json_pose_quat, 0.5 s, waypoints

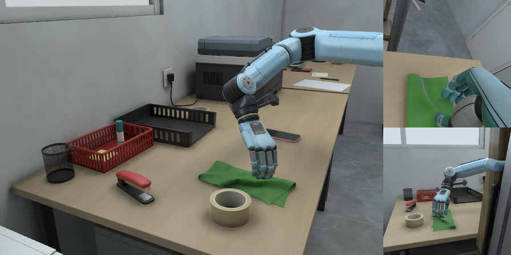R 631 195 55, -2 2 -100, -75 66 2, 28, tips 15 26 125, 21 69 126, 4 69 125, -13 69 121, -28 71 110. Camera 422 1000 483, 44 -83 -35, -89 -46 -2
{"arm": {"position": [0.631, 0.195, 0.055], "rotation": [0.004, 0.413, -0.911, -0.011], "gripper": 0.028, "thumb": [0.015, 0.026, 0.125], "index": [0.021, 0.069, 0.126], "middle": [0.004, 0.069, 0.125], "ring": [-0.013, 0.069, 0.121], "little": [-0.028, 0.071, 0.110]}}

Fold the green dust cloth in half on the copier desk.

{"arm": {"position": [0.633, 0.194, 0.055], "rotation": [0.005, 0.426, -0.905, -0.010], "gripper": 0.060, "thumb": [0.015, 0.009, 0.125], "index": [0.021, 0.084, 0.126], "middle": [0.004, 0.084, 0.125], "ring": [-0.013, 0.085, 0.122], "little": [-0.028, 0.087, 0.109]}}
